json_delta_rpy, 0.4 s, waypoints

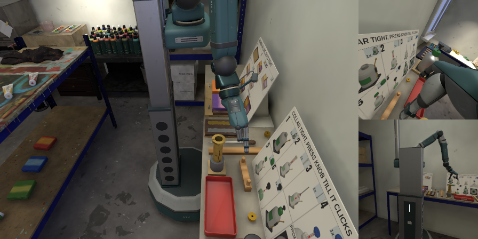R 221 -484 228, 25 -1 -97, -5 -100 0, 69, tips 15 -11 123, 16 101 125, 6 44 74. Base. Camera 55 -996 735, -5 77 -64, 100 2 -6

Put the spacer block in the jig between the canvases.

{"arm": {"position": {"x": 13.1, "y": -21.1, "z": -70.1}, "rotation": {"roll": 0.0, "pitch": 0.0, "yaw": 0.5}, "grip": 0.45, "thumb": {"thumb_x": -0.8, "thumb_y": 18.3, "thumb_z": 0.7}, "index": {"index_x": -1.0, "index_y": -17.5, "index_z": 0.1}, "middle": {"middle_x": -0.1, "middle_y": -0.1, "middle_z": -0.3}}, "base": {"forward": 0.0, "left": 0.0, "turn_left": -0.1}}
